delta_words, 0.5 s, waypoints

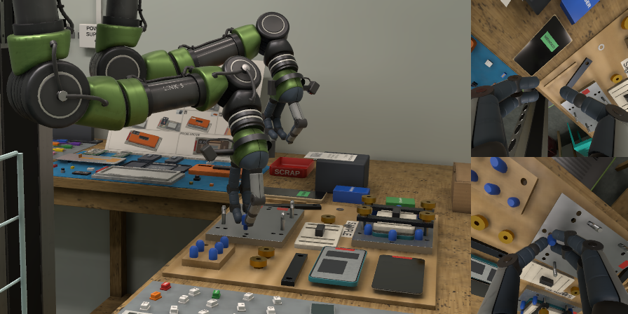R 30 357 1270, 0 100 -1, -38 1 93, 4, tips 0 -10 145, 12 13 147, -12 8 147. L 111 282 1590, 0 100 0, 47 0 -88, 28, tips 0 23 129, 12 -22 130, -12 -22 130. Base. Camera 411, 1 20 98, 100 -3 0

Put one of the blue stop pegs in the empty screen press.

R right 1 down 15 near 1 tipaway 0 close 4t500503499i500496499m500497499 L right 0 open 1t500500500i500500500m500500500 B500500500
